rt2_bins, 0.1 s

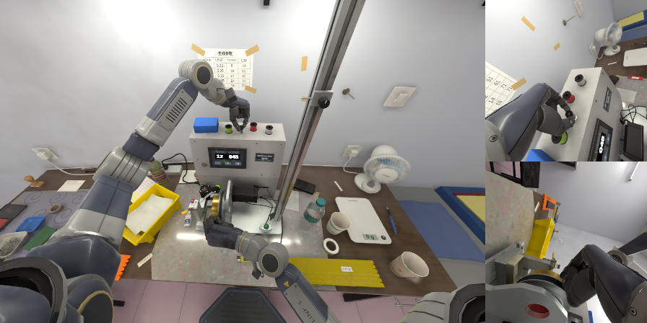R 353 115 958, 84 40 -36, -37 92 13, 0, tips 21 44 80, 18 48 125, 6 43 75, -10 40 66, -22 39 59. L 624 36 1164, 0 -9 -100, -70 71 -6, 4, tips 17 -34 124, 16 -60 125, 6 -45 63, -10 -43 56, -22 -42 51. Base. Head 3 46. Camera 114 5 1504, 69 3 -72, 5 -100 0

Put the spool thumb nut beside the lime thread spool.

0 128 128 128 128 128 128 255 128 128 128 128 128 128 128 128 128 128 128 128 128 128 128 128 127 126 128 128 128 255 128 128 128 128 128 128 128 128 128 128 128 128 128 128 128 128 128 128 128 128
